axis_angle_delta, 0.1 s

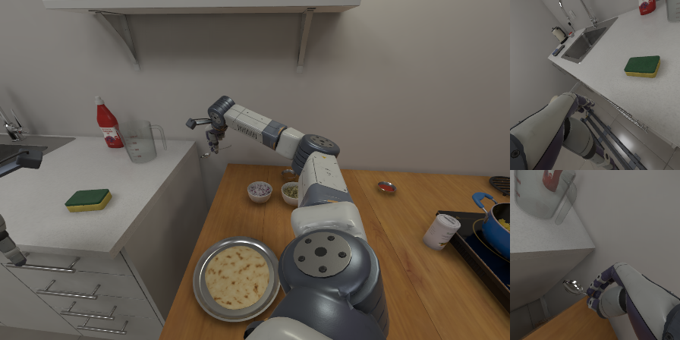R 573 -669 957, 2 -9 -100, 83 -55 7, 2, tips 15 38 124, 24 55 126, 6 55 125, -10 42 57, -22 42 51. L 619 -84 1012, 0 0 -100, -100 0 0, 96, tips 15 12 123, 21 -106 124, 4 -106 125, -13 -107 122, -28 -104 102. Base. Head -63 33. Camera 91 -79 1343, 38 -75 -55, -89 -46 0

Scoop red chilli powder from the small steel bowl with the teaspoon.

right position: 0.0 0.0 0.0; gripper: 0.0; thumb: 0.1 0.9 -0.2; index: -0.1 -0.3 -0.1; middle: -0.1 -0.4 -0.1; ring: 0.0 0.0 0.0; little: 0.1 0.0 0.0
left position: 0.0 0.0 0.0
base: -0.1 0.0 -0.3
